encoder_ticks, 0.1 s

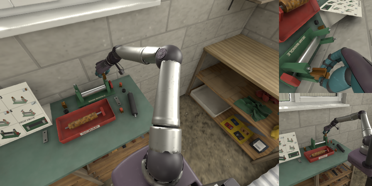R joints 34 63 49 68 -3 42 -111, 719 13 174, 47 -4 -88, 1 100 -4, 15, tips 15 33 124, 23 63 125, 7 63 125, -10 43 56, -22 42 50. Torso joints 764. Base. Camera 11 117 804, 55 -30 -78, -47 -88 0
2435,2761,2601,2822,2017,2521,787,15,15,33,124,23,63,125,7,63,125,-10,43,56,-22,42,50,764,0,0,2048

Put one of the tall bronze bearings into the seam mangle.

2449,2780,2617,2821,2023,2525,765,0,16,49,118,23,54,123,6,55,122,-10,43,56,-22,42,50,764,0,0,2048
